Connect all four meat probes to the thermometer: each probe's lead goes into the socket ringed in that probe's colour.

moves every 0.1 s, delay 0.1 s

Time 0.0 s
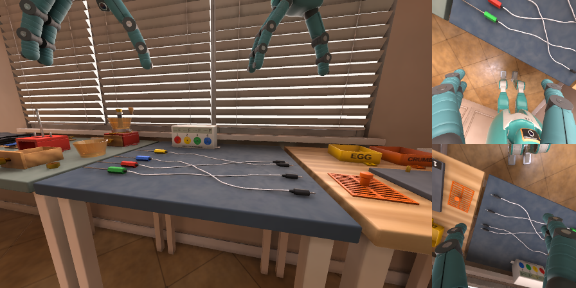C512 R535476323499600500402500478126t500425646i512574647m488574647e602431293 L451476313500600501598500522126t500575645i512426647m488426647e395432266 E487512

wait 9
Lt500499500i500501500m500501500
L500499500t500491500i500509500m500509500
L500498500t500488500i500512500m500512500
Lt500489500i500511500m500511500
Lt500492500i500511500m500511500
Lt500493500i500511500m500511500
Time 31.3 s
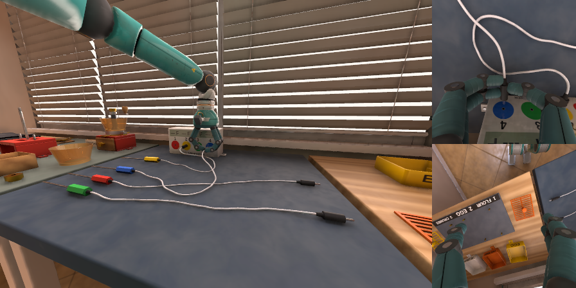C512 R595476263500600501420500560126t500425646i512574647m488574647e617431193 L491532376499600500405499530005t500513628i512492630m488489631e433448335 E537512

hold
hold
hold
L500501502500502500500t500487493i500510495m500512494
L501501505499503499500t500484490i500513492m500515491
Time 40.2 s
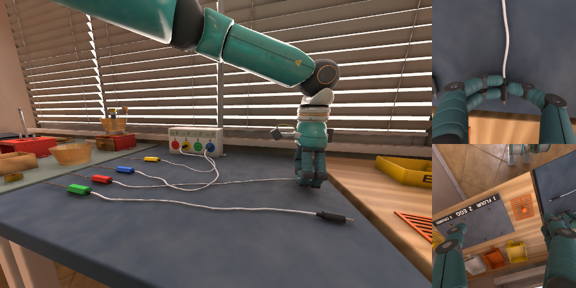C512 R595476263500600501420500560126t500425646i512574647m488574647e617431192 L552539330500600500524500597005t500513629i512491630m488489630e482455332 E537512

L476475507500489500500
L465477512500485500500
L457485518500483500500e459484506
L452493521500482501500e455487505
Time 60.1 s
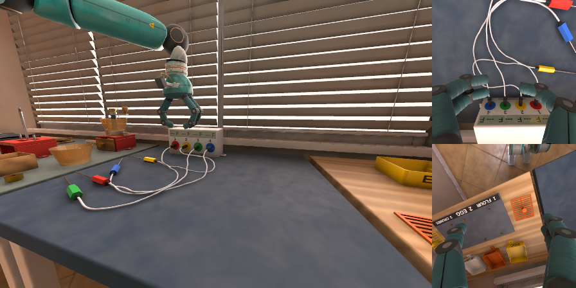C512 R595476263500600501420500560126t500425646i512574647m488574647e617431192 L472509359500600500407500536045t500532630i512470631m488470630e407443323 E537512

done
